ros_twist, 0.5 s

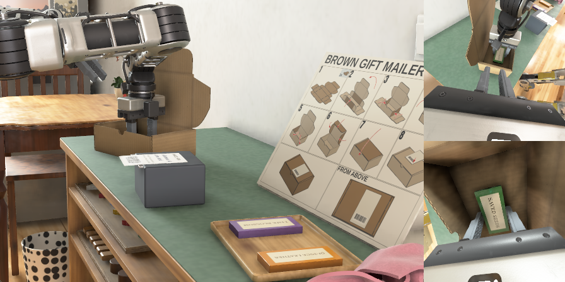R 469 -32 21, 0 0 -100, 100 6 0, 49. L 464 148 177, 15 -77 -62, -99 -14 -7, 20. Base. Camera -436 -1244 340, 67 71 -20, 73 -68 1

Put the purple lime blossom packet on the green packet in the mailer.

right_twist: {linear: {x: -0.001, y: -0.002, z: 0.053}, angular: {x: 0.00, y: 0.00, z: 0.00}}
right_gripper: {position: 0.060}
left_twist: {linear: {x: 0.000, y: 0.000, z: 0.000}, angular: {x: 0.00, y: 0.00, z: 0.00}}
left_gripper: {position: 0.020}
cmd_vel: {linear: {x: 0.000, y: 0.000}, angular: {z: 0.000}}
